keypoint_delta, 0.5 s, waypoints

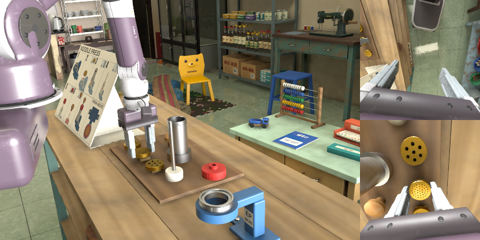R -132 408 936, 0 100 0, -84 0 -54, 48. L -474 94 816, 0 100 0, -98 0 -22, 94. Base. Camera 1287, -2 33 94, 100 6 0

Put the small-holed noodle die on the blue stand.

R504441424491501497510501504 L499500499501499500501499500
